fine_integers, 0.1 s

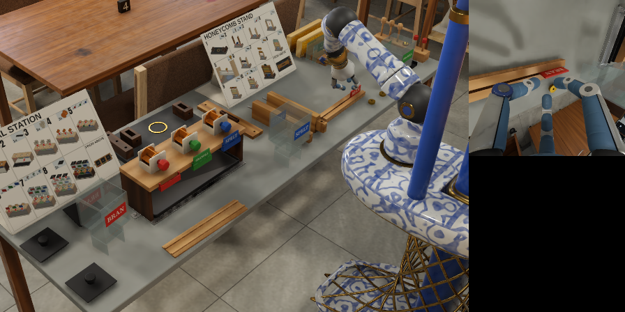R 513 -376 89, -1 -53 -85, -50 -73 46, 27, tips 0 -21 147, 18 11 146, -19 11 147. Base. Camera -552 1428 1342, 53 -58 -62, -73 -68 1
51345,-37631,8898,25036,-6709,1857,2663,0,-2124,14664,1834,1067,14629,-1859,1078,14678,0,0,0

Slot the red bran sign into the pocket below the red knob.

51482,-39097,6868,25073,-6588,1890,2673,0,-2123,14663,1857,1102,14673,-1911,1106,14681,2,4,0
